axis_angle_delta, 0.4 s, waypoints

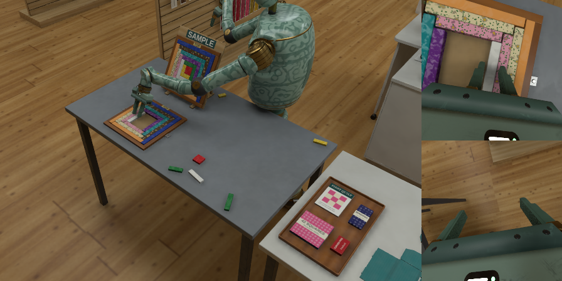R 492 -516 154, 33 -19 -93, -43 -90 3, 110. L 647 387 33, 20 46 -86, 92 -39 0, 29. Base. Camera -217 1814 1313, 23 -71 -67, -95 -31 0

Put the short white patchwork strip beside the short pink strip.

right position: 0.0 0.0 0.0
left position: -0.3 0.5 1.6; rotation: -0.03 0.08 1.00 0.5
base: 0.0 0.0 0.0
